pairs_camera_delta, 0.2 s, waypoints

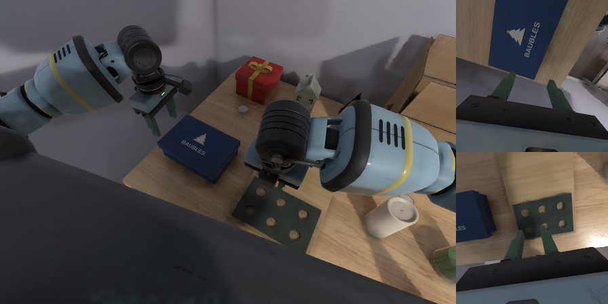R 100 63 507, 10 44 89, 87 40 -29, 33. L -173 -81 609, 0 57 82, -44 73 -51, 65. Base. Head 21 54. Camera 1386, 0 -58 -81

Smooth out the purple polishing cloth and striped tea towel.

R: position x=+23 y=+23 z=-22 rotation rx=-1.5 ry=-1.1 rz=+0.2 grip=+4 | L: position x=+9 y=+17 z=-19 rotation rx=+0.0 ry=-0.6 rz=-0.8 grip=-3 | base forward=+0 left=+0 turn_left=+0.0 | head pan=+0.0 tilt=+0.1
